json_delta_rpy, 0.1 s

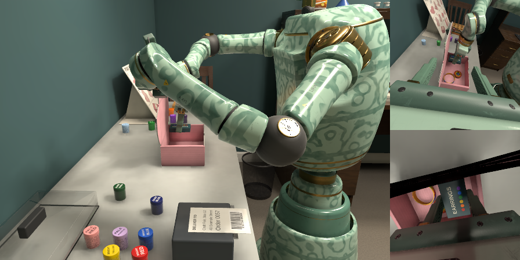R 502 -52 862, 17 0 -99, 1 -100 0, 48. L 516 169 1054, 3 -93 -38, -100 -3 0, 75. Base. Camera 396 953 1207, 5 -94 -33, -100 -4 -1

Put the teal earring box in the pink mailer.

{"right": {"position": {"x": 0.0, "y": -0.5, "z": -14.9}, "grip": 0.39}}
